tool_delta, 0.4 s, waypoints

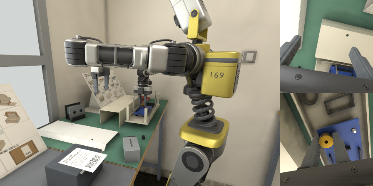R 22 291 918, 0 100 0, 93 0 -37, 24. L -205 164 780, 0 100 0, 30 0 95, 92. Base. Camera 368, 0 23 97, 100 -2 0

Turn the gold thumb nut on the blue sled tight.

R501499499500500400515 L500500500 B500500500
